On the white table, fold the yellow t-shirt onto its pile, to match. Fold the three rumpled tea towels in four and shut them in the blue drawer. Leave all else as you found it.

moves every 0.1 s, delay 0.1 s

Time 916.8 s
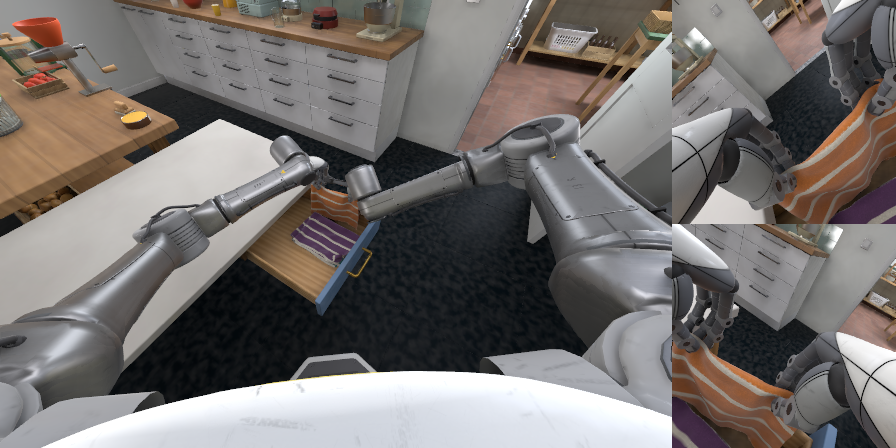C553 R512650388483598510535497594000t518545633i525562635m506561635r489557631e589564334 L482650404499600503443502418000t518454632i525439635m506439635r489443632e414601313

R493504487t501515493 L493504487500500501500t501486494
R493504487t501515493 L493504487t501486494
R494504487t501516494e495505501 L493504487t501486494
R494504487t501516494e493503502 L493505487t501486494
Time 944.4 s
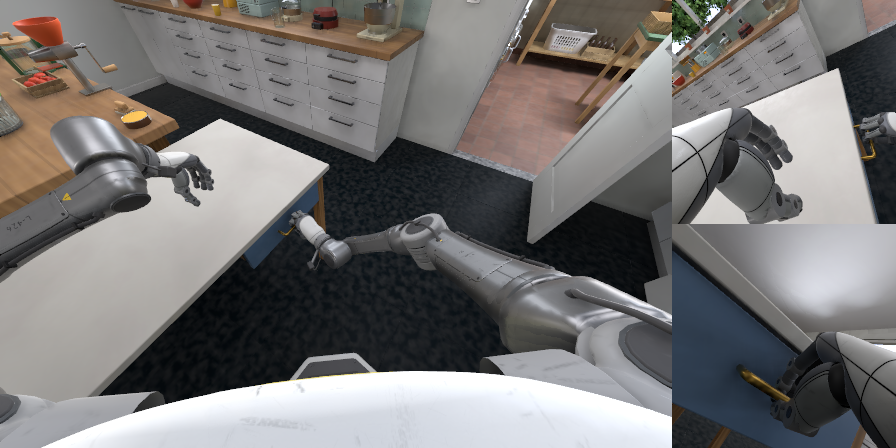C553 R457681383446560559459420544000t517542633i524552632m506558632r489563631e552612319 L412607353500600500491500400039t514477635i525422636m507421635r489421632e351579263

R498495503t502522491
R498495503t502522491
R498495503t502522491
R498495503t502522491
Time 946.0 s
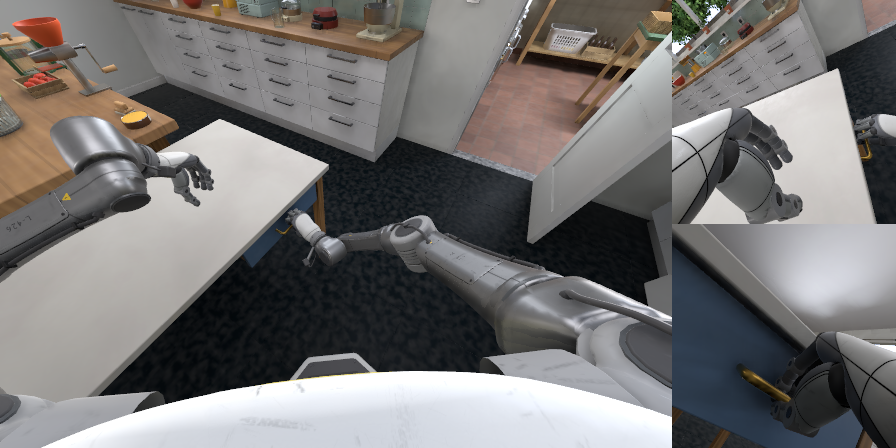C553 R453682386445559559460420544000t518544632i524553632m506556632r489560630e546613317 L411607353500600500491500400039t514477635i525422636m507421635r489421632e351579263

Ri499495498
R499497500t504519492r500499500
Rt504518492i499496498
Rt502510496i500500501m501502501r500500501
Rt500501500i501505502m501505502r500501501
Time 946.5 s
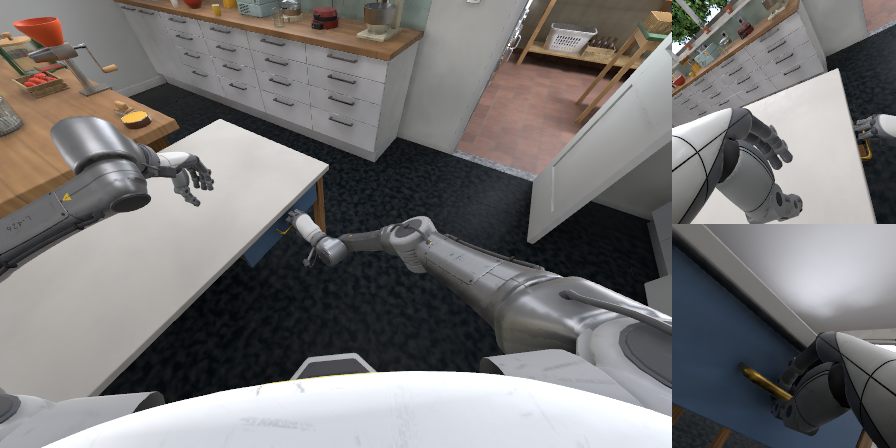C553 R453682386445560559460420544000t518544632i524554632m506556632r489558630e546613318 L411607353500600500491500400039t514477635i525422636m507421635r489421632e351579263

R500496499t500499500i501506502r500502501
Rt500498501i501506502m500504502r500503500
R502497498t499496500i500507501m500504501r500505500
R503497497t499494501i500508501m500506501r500507500
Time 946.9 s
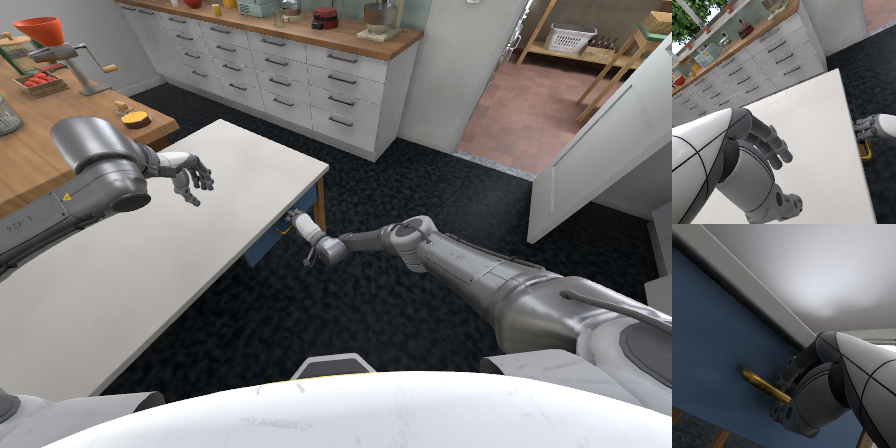C553 R453681386445560559460420544005t517539634i525560635m507561635r489561631e547613318 L411607353500600500491500400039t514477635i525422636m507421635r489421632e351579263

R503498497t499496501i500506501m500504501r500504500
R503498497t499494500i500508500m500506500r500505500
R502498497t500497500i500506500m500503500
R503498497t499496500i500508500m500505500r500505500
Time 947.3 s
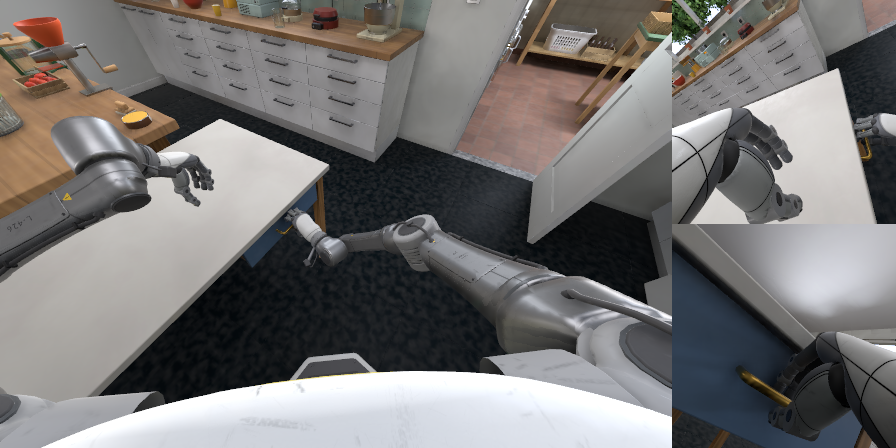C553 R454680385446560559459420544019t516533634i525568635m507567635r489568631e549612319 L411607353500600500491500400039t514477635i525422636m507421635r489421632e351579263

Rt500499500i500504500m500502500r500502500
R503498498t499496500i500505500m500505500r500505500
R502497497t500498500i500502500m500503500r500503500
R503497497t499495500i500504500m500505500r500506500
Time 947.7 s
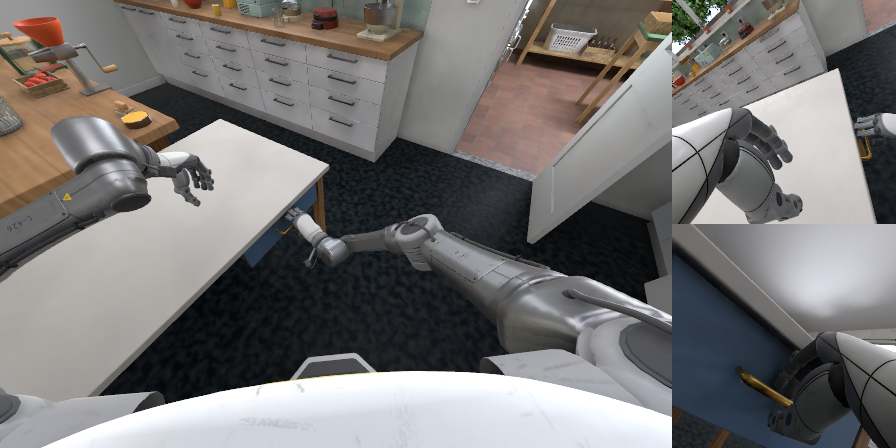C553 R455680384446560559460420544027t515530634i525574635m507572635r489572631e550612319 L411607353500600500491500400039t514477635i525422636m507421635r489421632e351579263

R503498497t499496500i500502500m500504500
hold
R501498498
hold
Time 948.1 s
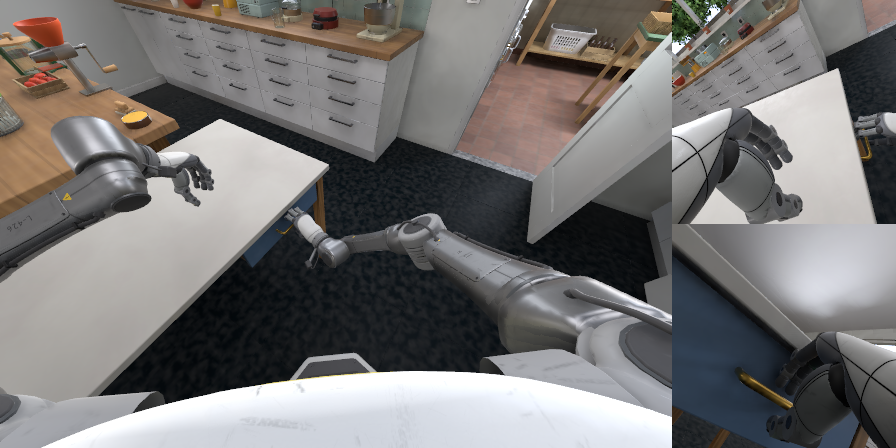C553 R455680384446560559460420544035t514525634i525577635m507576635r489577631e551612319 L411607353500600500491500400039t514477635i525422636m507421635r489421632e351579263

hold
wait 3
R502499500
hold
hold
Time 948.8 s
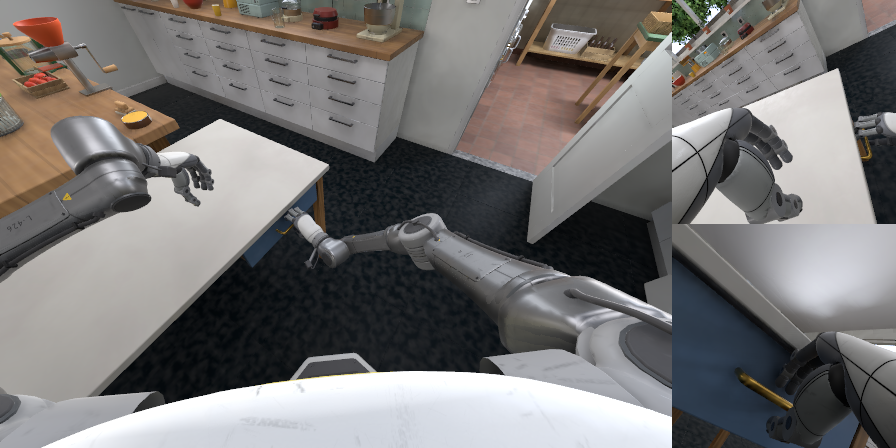C553 R456680384446560559459420544035t514525634i525577635m507577635r489577631e551612319 L411607353500600500491500400039t514477635i525422636m507421635r489421632e351579263

hold
R504494495t500498500i500501500m500501500r500501500 Lt500501500i500499500m500499500r500499500
R507490490 Lt499504500i500495500m500495500r500495500
R512487487t500499500 Lt499508500i500492500m500492500r500492500
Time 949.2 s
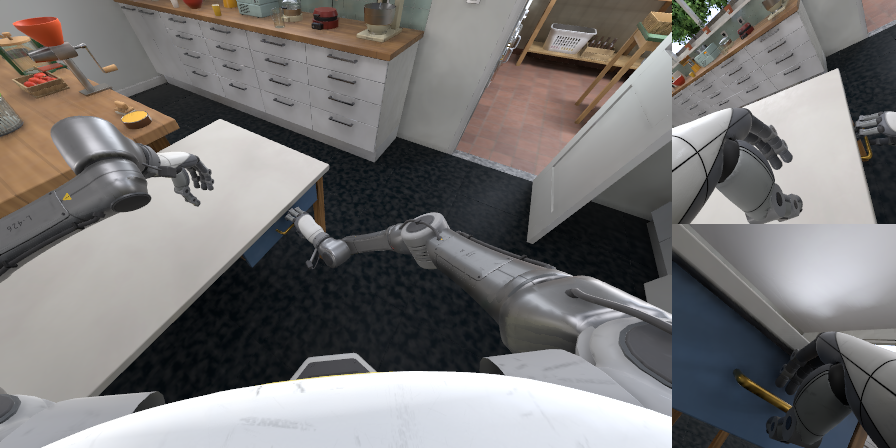C553 R457678382446560559459420544037t514524634i525577635m507577635r489578631e555611320 L412607353501600500491500400042t514478635i525420636m507420635r489420632e351579263

R514485485t500499500i500502500m500502500r500501500 Lt498510499i500490500m500490500r500490500
R516484485499501500500t499495500i500505500m500505500r500505500 Lt498511499i500489500m500489500r500489500
R518484486498502498500t499492500i500508500m500508500r500508500 Lt498511500i500489500m500489500r500489500
R520485487497503497500t498490500i500510500m500510500r500510500 Lt498511500i500489500m500489500r500489500
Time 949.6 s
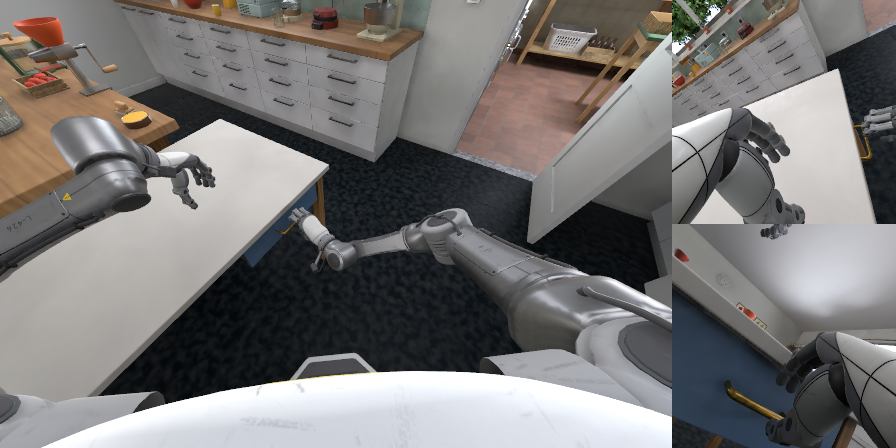C553 R463673377447561559459421546043t514521634i525581635m507581635r489581631e564610321 L411607353501600500491500400064t512489634i525409636m507408636r488408632e351579263

R520485486497503498500t498489500i500511500m500511500r500511500e526492501 Lt498511500i500489500m500489500r500489500
R520486486496503498500t498489500i500511500m500511500r500511500 Lt498511500i500489500m500489500r500489500
R519486487496504497500t498489500i500511500m500511500r500511500 Lt498511499i500491500m500489500r500489499
R518485488496504496500t498489500i500511500m500511500r500511500 Lt499508499i500492499m500491500r500491499
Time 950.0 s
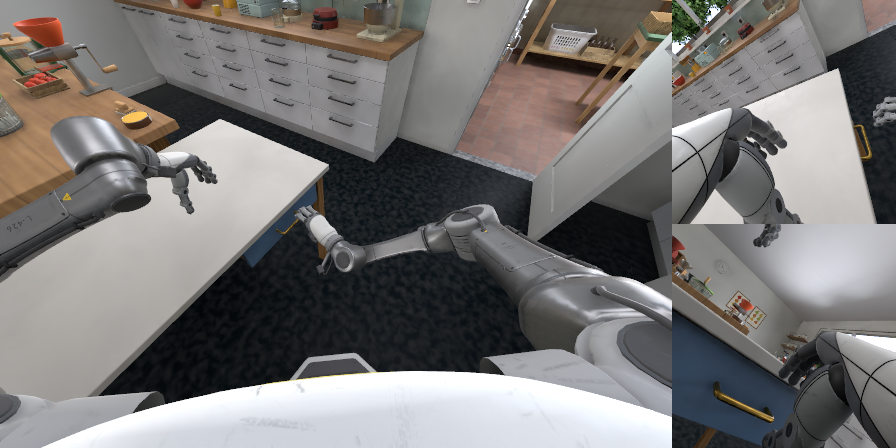C553 R471667371453567558458426552070t512508634i525594635m507594636r489595631e577606321 L411607353501600500491500400094t510504634i525394636m507394636r488394632e351579263

R516483489496504497500t498489499i500511500m500511499r500511500
R514481490494505497500t498489500i500509501m500511500r500510500 Lr500498500
R513480491493506496500t499491499i500506500m500510500r500509500e513487504
R512478491492507495500i500505499m500506500r500506500
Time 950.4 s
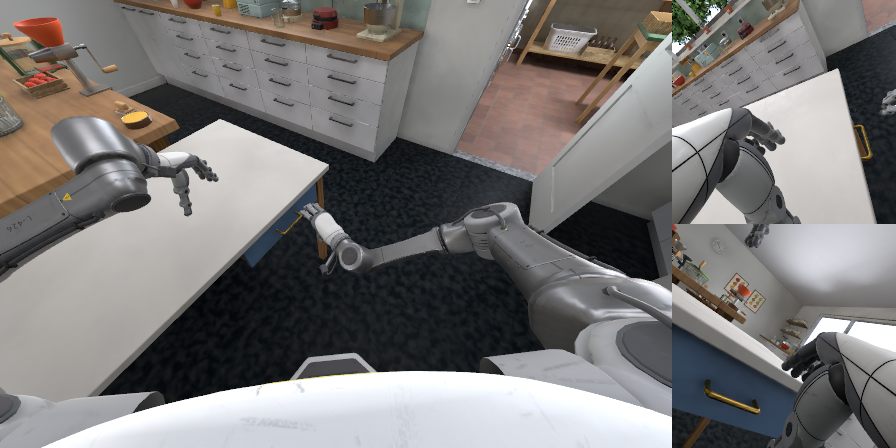C553 R478659366462575554458434563102t509492634i525610636m507610636r489610632e587601321 L411607353501600500491500400103t509510633i525388635m507387636r488387631e351579263

R512478491492507495500t500498499
R512477492491507495500
R511475492491506495500t500499500e504480509
R510474493492506495500e501478511
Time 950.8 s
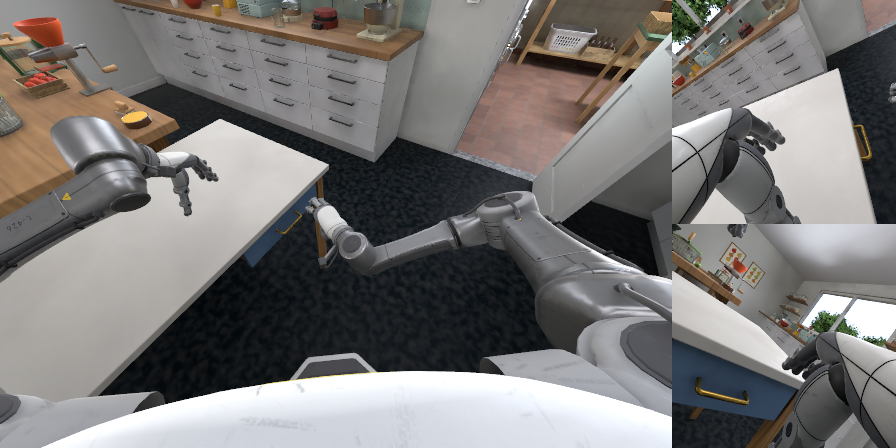C553 R484650363473584546461446575104t509490633i525610636m507613635r489613632e591594323 L411607353500600500491500400103t509510633i525388635m507387636r488387631e351579263

R508474494492507495500e499479511
R507475495492507495500e497480511
R506477495493506495500
R505481496495504496500
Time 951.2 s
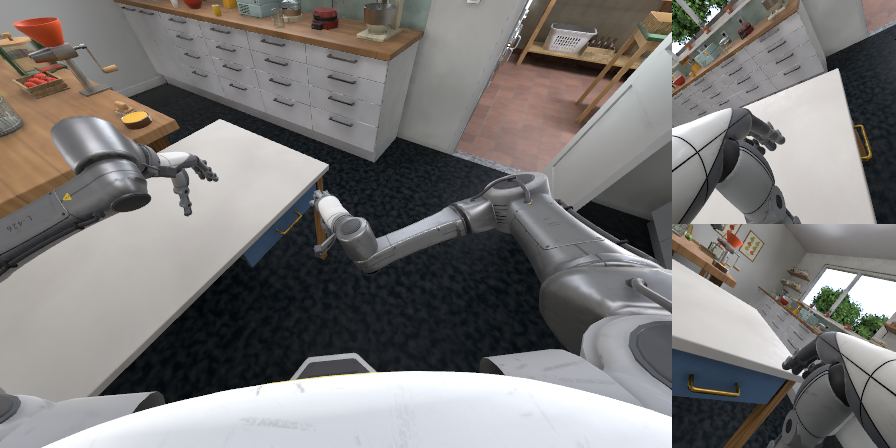C553 R487640360483591538465458584104t509490633i525610636m507613635r489613632e591586328 L411607353500600500491500400103t509510633i525388635m507387636r488387631e351579263

R503485497496503498500
R502492498
hold
hold
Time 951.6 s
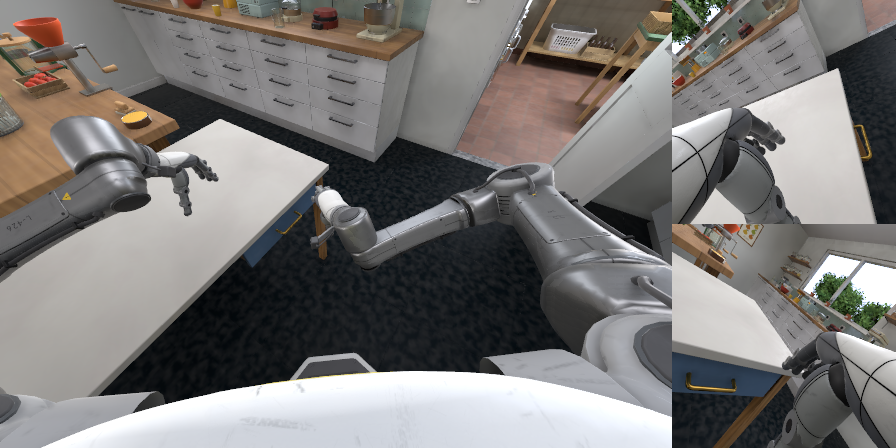C553 R488636359486593535466462586104t509490633i525610636m507613635r489613632e591583329 L411607353500600500491500400103t509510633i525388635m507387636r488387631e351579263

hold
hold
hold
L502499499
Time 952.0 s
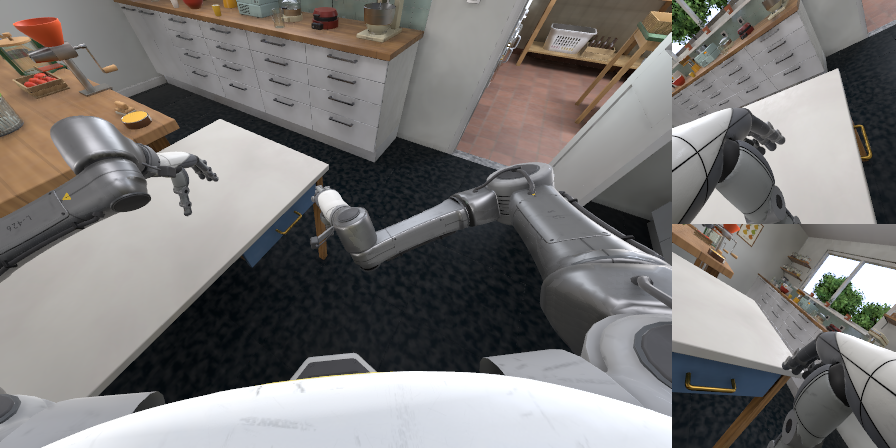C553 R488636359486592535466462586104t509490633i525610636m507613635r489613632e591583329 L411607353500600500491500400103t509510633i525388635m507387636r488387631e351579263

hold
hold
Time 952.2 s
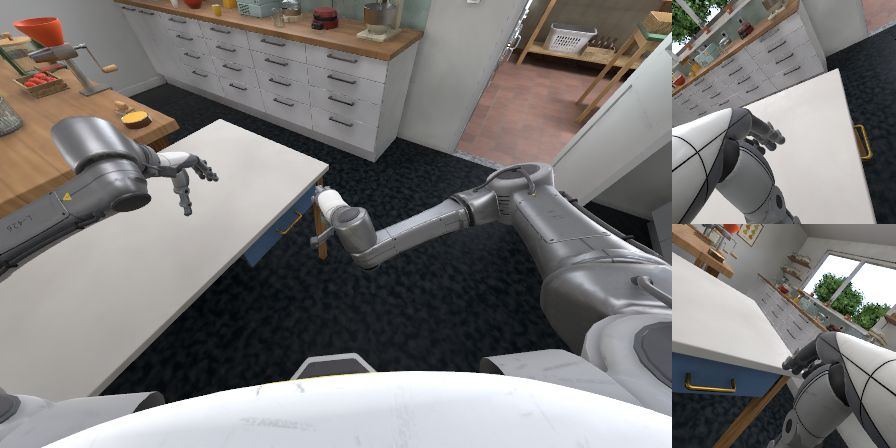C553 R488636359486592535466462586104t509490633i525610636m507613635r489613632e591583329 L412607353500600500491500400103t509510633i525388635m507387636r488387631e351579264

hold
hold
hold
hold
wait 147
done
